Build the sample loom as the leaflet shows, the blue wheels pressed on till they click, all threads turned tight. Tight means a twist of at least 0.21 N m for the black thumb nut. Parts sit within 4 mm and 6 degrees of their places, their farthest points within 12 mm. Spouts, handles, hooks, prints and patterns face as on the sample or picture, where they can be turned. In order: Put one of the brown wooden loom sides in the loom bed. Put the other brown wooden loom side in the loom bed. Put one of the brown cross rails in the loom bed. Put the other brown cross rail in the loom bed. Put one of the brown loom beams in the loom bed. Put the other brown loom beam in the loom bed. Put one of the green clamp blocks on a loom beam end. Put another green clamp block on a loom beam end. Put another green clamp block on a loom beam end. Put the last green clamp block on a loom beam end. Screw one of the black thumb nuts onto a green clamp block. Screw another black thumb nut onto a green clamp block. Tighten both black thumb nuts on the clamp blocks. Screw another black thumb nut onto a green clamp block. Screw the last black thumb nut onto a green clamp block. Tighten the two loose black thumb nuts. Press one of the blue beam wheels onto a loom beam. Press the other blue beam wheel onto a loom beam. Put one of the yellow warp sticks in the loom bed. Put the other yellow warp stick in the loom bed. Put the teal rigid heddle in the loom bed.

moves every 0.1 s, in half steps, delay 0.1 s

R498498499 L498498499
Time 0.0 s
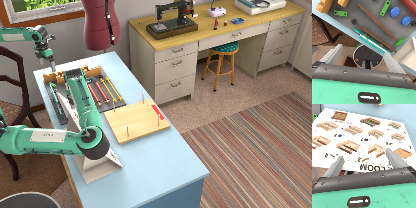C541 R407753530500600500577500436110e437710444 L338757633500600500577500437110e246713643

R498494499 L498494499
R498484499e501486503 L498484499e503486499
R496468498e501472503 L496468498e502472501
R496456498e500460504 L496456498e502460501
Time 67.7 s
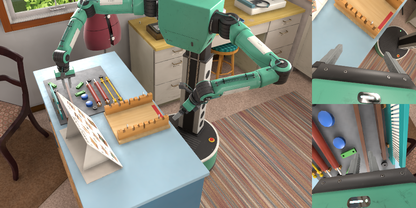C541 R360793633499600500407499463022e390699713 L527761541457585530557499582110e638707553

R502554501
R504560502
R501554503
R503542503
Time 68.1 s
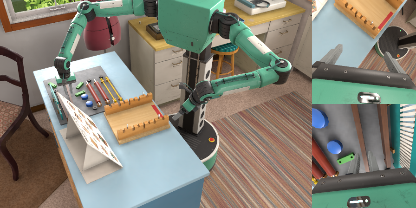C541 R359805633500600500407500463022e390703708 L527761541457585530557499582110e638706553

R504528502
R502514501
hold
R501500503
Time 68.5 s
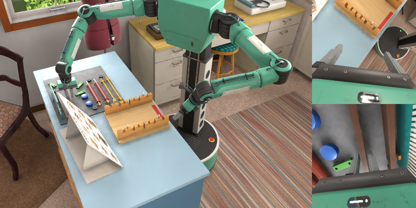C541 R360812633500600500407500463022e391707706 L527761541457585530557499582110e638706553

R501498503500498500478
R502498501
hold
hold
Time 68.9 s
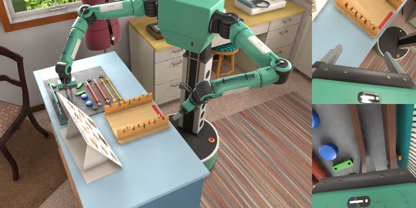C541 R360812633500600500408500462011e391707706 L527761541457585530557499582110e638706553

R502494501
R502482501
R504464500e497480501
R518440493
R533420484
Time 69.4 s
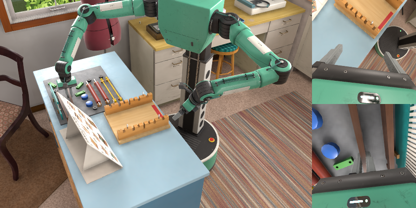C541 R360809633500600500408500462011e391705707 L527761541457585530557499582110e638706553

R551418472
R564428462
R575442456502498501500e499474476
R581454452e501476468
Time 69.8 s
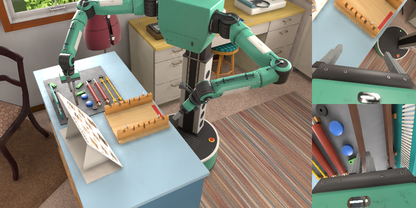C541 R370793627500600500407500462011e390698709 L527761541457585530557499582110e638706553

R587462450e501482461
R589468449e503488453
R589474449500498500500e506490446
R592478448e507492442
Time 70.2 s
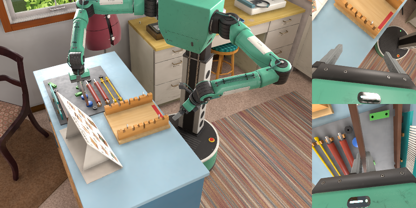C541 R388785616499600501408499461011e390694702 L527761541457585530557499582110e638706553

R592482448499498497500e510498437
R590482447499498497500e512496436
R590486447e516498426
R590486447500498500500e521498426
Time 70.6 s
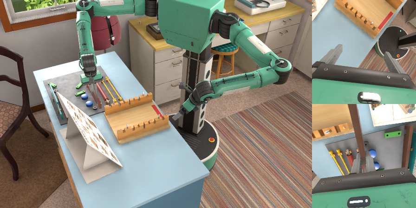C541 R407781604500600500408500460011e392692689 L527761541457585530557499582110e638706553

R592488448e523498427
R591492450500498500500e526506424
R590494447e532504420 Le496496498
R589508449e536510420
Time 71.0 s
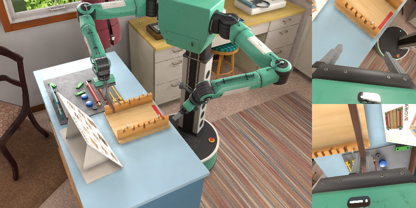C541 R427778592499600501409500459011e397692674 L527760541457585530557499582110e638706553

R589516449498498499500e540516421
R582522450
R565542465500498500500
R544550478
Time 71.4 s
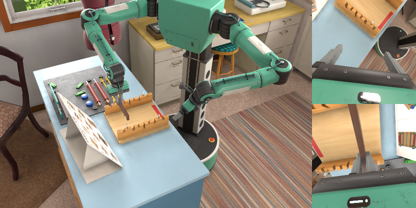C541 R446782580500600500409500458011e405694657 L527761541457585530557499582110e638706553

R521542492
R505528498
R499514502
hold
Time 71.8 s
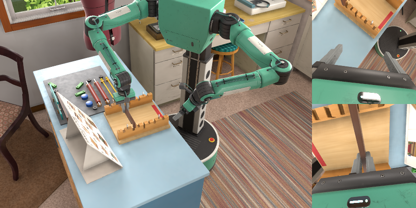C541 R452791577499600501409500458011e410700651 L527761541457585530557499582110e638706553

hold
hold
hold
R498498506
hold
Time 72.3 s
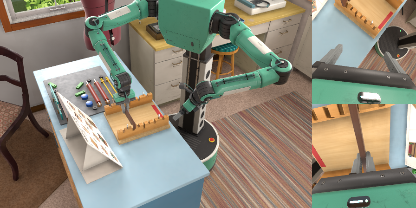C541 R452792576499600500409500457011e410701651 L527761541457585530557499582110e638706553

hold
hold
R498504504
R498512504
R498516504498500499500
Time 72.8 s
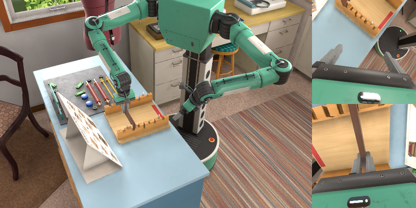C541 R451793577499600500409500458011e410701652 L527761541457585530557499582110e638706553

R499516502e504506495
R499518502
R500522504
R498524504499500502500
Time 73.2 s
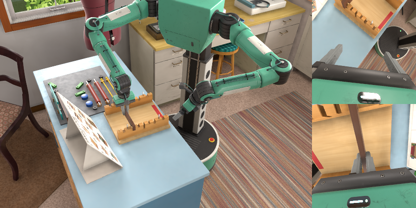C541 R451796577500600500409500458011e410702651 L527761541457585530557499582110e638706553

R498524504
R499524502
R498528504
R498528504
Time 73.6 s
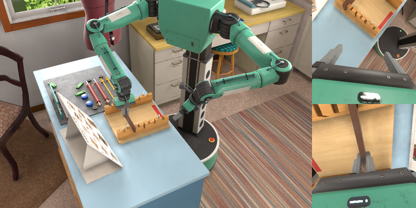C541 R451800577499600500409499457011e411705650 L527761541457585530557499582110e638706553

R498522504
R498510504
R498502504
R498500504
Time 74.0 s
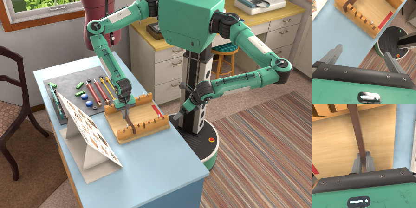C541 R451803577499600499409499458011e411707650 L527761541457585530557499582110e638706553

hold
hold
R498500504500500500511
hold
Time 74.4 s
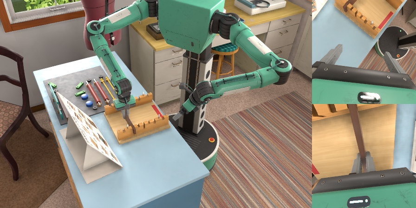C541 R451803577499600499409499458011e411707650 L527761541457585530557499582110e638706553

hold
hold
R500496504
R501482503
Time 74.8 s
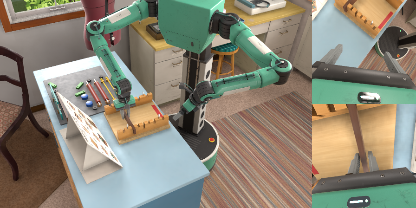C541 R451803577499600499409499458022e411707650 L527761541457585530557499582110e638706553

R497464503
R480442511e486462513
R457430519498500504500
R428444530498500506500
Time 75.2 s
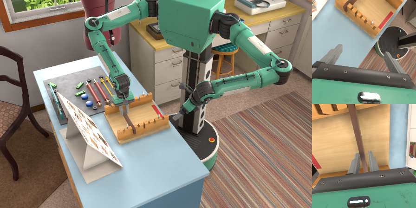C541 R448794578499600499409498458022e409702652 L527761541457585530557499582110e638706553

R407468539498498506500
R397486543497498507500e466488559
R395492542497500507500e468484560
R395496542497500507500
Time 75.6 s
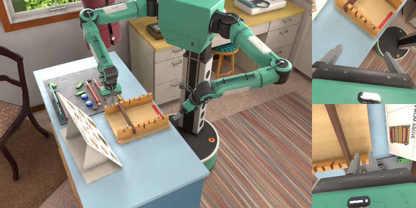C541 R428788586494600497410493457022e401696665 L527761541457585530557499582110e638706553

R395498542497498507500
R395494542496498509500
R394496544496500509500e482494553
R395498542496500509500e485494550
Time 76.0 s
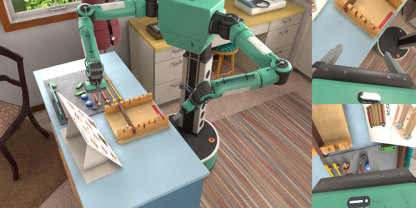C541 R406787595488599494411487456022e395695679 L527761541457585530557499582110e638707553

R398498541497500507500e488498547
R397498543497498507500e489502545
R396494540496498509500e490504544
R395496542496500509500e494504539
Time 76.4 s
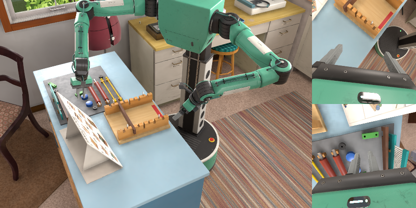C541 R383787603483598492412481456022e392693691 L527761541457585530557499582110e638706553

R399498542497500507500e495506533
R408500537497500507500e498506525
R421504532497500507500e498508514
R449508522
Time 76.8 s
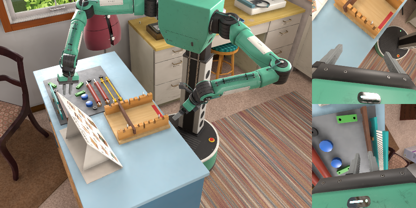C541 R362787612478597490413475456022e390694700 L527761541457585530557499582110e638706553

R478512510
R497508503499500502500
R502502501
hold
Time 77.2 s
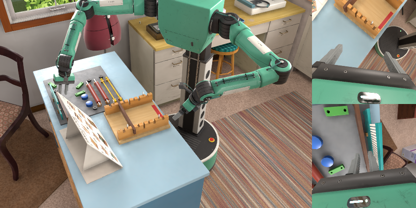C541 R357789614476597489414474456022e390696701 L527761541457585530557499582110e638706553

hold
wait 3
R504496500
hold
hold
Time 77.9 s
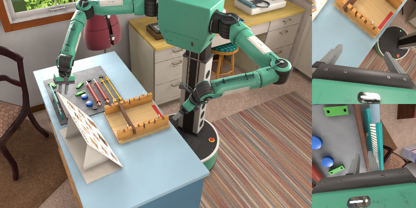C541 R357789614476596489414474457022e390696701 L527761541457585530557499582110e638706553

hold
R498512499
R494526498
R494534498
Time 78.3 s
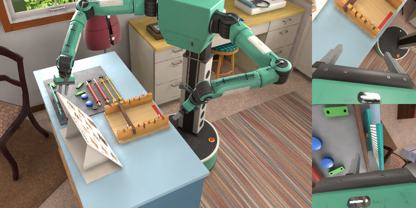C541 R356791613476596489414474457022e390696701 L527761541457585530557499582110e638706553

R494532498
R494528499
R494526498
R494526498
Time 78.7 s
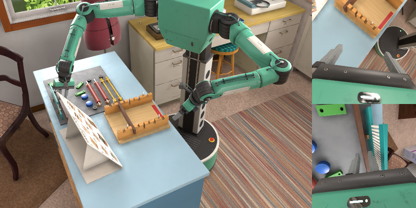C541 R355798612476597489414474457022e391700698 L527761541457585530557499582110e638706553

R496528498
R494528499
R494526498e506514476
R496522498
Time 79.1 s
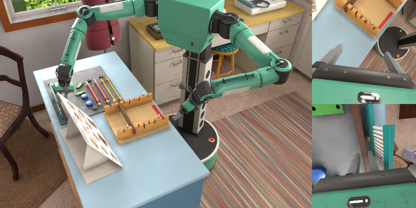C541 R353805612476597489414474457022e392704695 L527761541457585530557499582110e638706553

R498518499
R499512502
R500504500
R507500505
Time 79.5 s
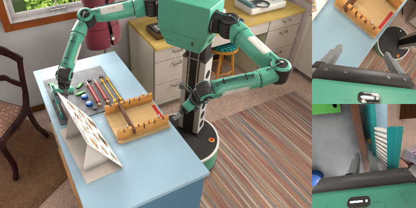C541 R352809611476596489414474456022e392706692 L527761541457585530557499582110e638706553

R514498508
R512496507
hold
hold
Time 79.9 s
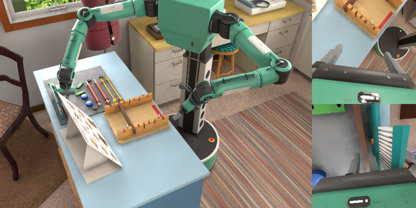C541 R354809612476596489414474456022e392706693 L527761541457585530557499582110e638706553

R499498502500498500478
hold
hold
hold
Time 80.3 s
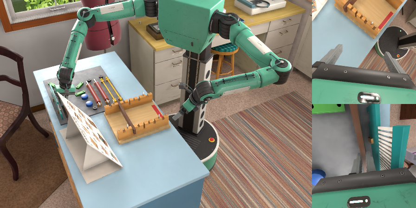C541 R354809612476596489414474456011e392706693 L527761541457585530557499582110e638706553

R502496501
R502482501
R502462501
R503432503
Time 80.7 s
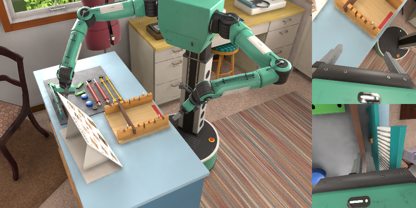C541 R354806612476596489414474456011e392705694 L527761541457585530557499582110e638706553

R506408502e494454519
R506394501
R510392498
R513394499
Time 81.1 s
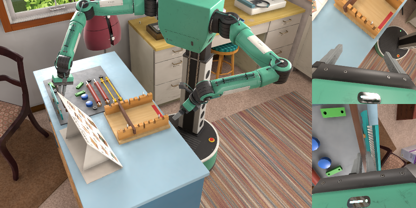C541 R355787612476596489414474456011e391696699 L527761541457585530557499582110e638706553

R520392498501500498500e500456515
R528394497e502456512
R539398495501502498500e502462505
R558414492502502496500e503468499
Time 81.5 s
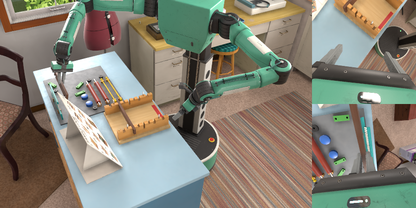C541 R360765611477597489414474456011e390687705 L527761541457585530557499582110e638706553

R575432488502500494500e503474493
R591466485502500494500e503482482
R600498484502500494500
R605520484502500494500
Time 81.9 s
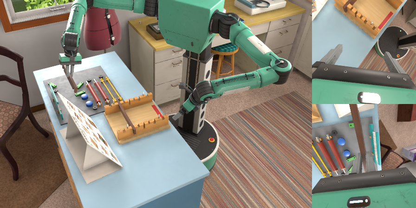C541 R376754608480597490413478456011e391681705 L527761541457585530557499582110e638706553

R605528484503500493500
R604532486503500493500e504504454
R605530484502502494500e507500449
R605530484502502494500e508504445
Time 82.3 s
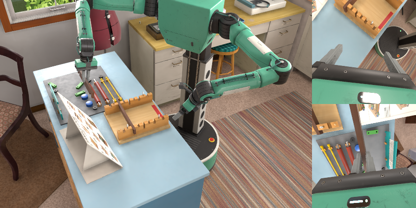C541 R399760604484598492412482456011e391682698 L527761541457585530557499582110e638706553

R604532486503500493500
R602530485503500493500
R602530485502500494500
R602530485502500494500e518514434
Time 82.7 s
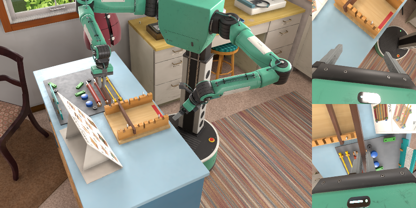C541 R421767600488599495411487457011e393683687 L527761541457585530557499582110e638706553

R602530485502500494500e521514431
R602530485502500494500e527514427
R602530485502502494500
R602530485502502494500
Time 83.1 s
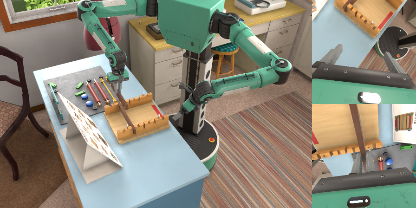C541 R443774596492600497410491457011e398686672 L527761541457585530557499582110e638706553

R602528485501500492500
R602532485501500492500e538528431
R600532486502500494500e543528429
R588532488502500496500e545528436
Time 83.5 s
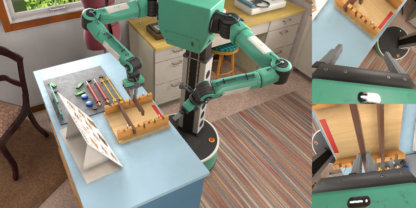C541 R465781592497600498410496457011e406692657 L527760541457585530557499582110e638706553

R574532490502500496500
R546522494
R524518499499500497500
hold
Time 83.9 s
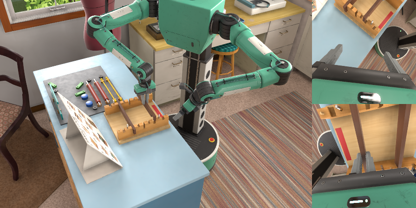C541 R479788589498600500410498457011e414697646 L527761541457585530557499582110e638707553

hold
R499498502
R501498503
R501500503
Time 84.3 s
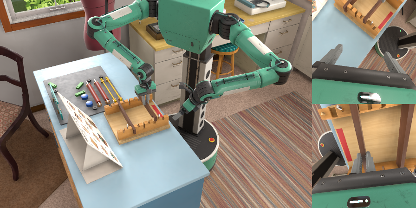C541 R480789589499600499410499457011e414698645 L527761541457585530557499582110e638707553

R498506504501502498500
R498514504502502496500
R498516504
R499516502
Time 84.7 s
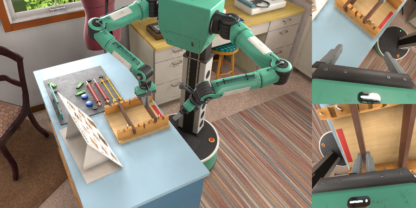C541 R480791589501600500409501458011e414700645 L527761541457585530557499582110e638707553

R499518502500500500500
R499522502
R500524504
R501524503
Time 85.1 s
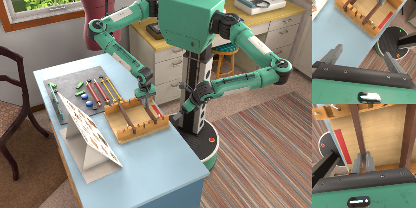C541 R480794589501600500409501458011e415702645 L527761541457585530557499582110e638707553

R501526503
R500528504
R501532503
R501524503e507508494
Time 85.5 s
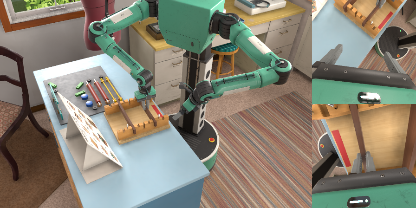C541 R480799589501600500409501458011e415705645 L527761541457585530557499582110e638707553

R501508503e508500492
R501502503
R501500503
hold
